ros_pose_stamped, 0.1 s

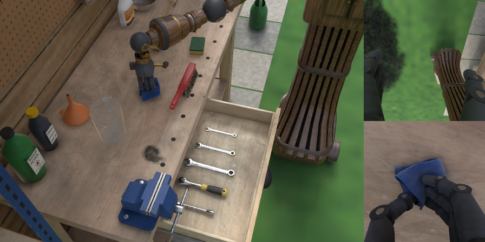R 528 -712 211, -4 -1 -100, 93 36 -4, 6, tips 0 -16 144, 23 6 145, 0 7 146, -23 6 146. L 436 370 454, 0 0 -100, 0 -100 0, 126, tips 0 76 145, 23 -74 147, 0 -74 147, -23 -74 147. Camera 1517 -176 1350, -58 -23 -78, -32 95 -5
right_pose: {position: {x: 0.5281, y: -0.7118, z: 0.2108}, orientation: {x: -0.565, y: -0.825, z: 0.015, w: 0.014}}
right_gripper: {position: 0.0058}
right_thumb: {thumb_x: 0.0000, thumb_y: -0.0163, thumb_z: 0.1435}
right_index: {index_x: 0.0230, index_y: 0.0062, index_z: 0.1454}
right_middle: {middle_x: 0.0000, middle_y: 0.0072, middle_z: 0.1461}
right_ring: {ring_x: -0.0230, ring_y: 0.0064, ring_z: 0.1457}
left_pose: {position: {x: 0.4359, y: 0.3700, z: 0.4538}, orientation: {x: 1.000, y: 0.000, z: 0.000, w: 0.000}}
left_gripper: {position: 0.1261}
left_thumb: {thumb_x: 0.0000, thumb_y: 0.0757, thumb_z: 0.1449}
left_index: {index_x: 0.0230, index_y: -0.0741, index_z: 0.1465}
left_middle: {middle_x: 0.0000, middle_y: -0.0741, middle_z: 0.1465}
left_ring: {ring_x: -0.0230, ring_y: -0.0741, ring_z: 0.1465}

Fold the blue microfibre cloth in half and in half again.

right_pose: {position: {x: 0.5133, y: -0.7185, z: 0.2008}, orientation: {x: -0.565, y: -0.825, z: 0.014, w: 0.013}}
right_gripper: {position: 0.0000}
right_thumb: {thumb_x: 0.0000, thumb_y: -0.0149, thumb_z: 0.1431}
right_middle: {middle_x: 0.0000, middle_y: 0.0049, middle_z: 0.1453}
right_ring: {ring_x: -0.0230, ring_y: 0.0066, ring_z: 0.1456}
left_pose: {position: {x: 0.4357, y: 0.3700, z: 0.4538}, orientation: {x: 1.000, y: 0.000, z: 0.000, w: 0.000}}
